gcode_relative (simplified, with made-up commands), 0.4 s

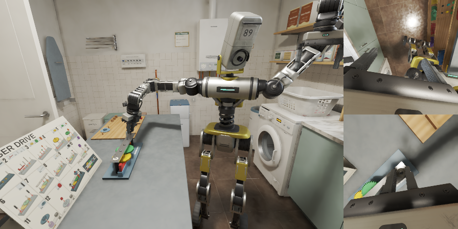R 342 -514 114, -4 -29 -96, -99 14 0, 22. L 229 332 465, 0 0 -100, 0 -100 0, 110. Base. Camera 1071 85 507, -87 -39 -32, -40 92 -3

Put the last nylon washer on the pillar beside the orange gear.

T1 G91 G1 X0.1 Y0.1 Z-10.1 A0.0 B0.0 C0.0 S0.0
